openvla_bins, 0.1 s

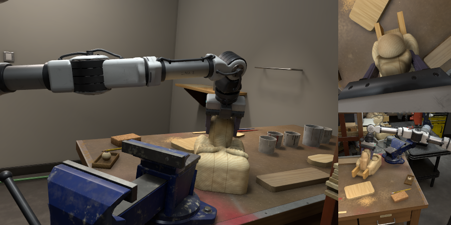R 166 58 826, 0 83 56, 99 8 -11, 74. Camera 1243, 7 -98 -19

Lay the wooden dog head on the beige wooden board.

128 121 125 141 129 127 148
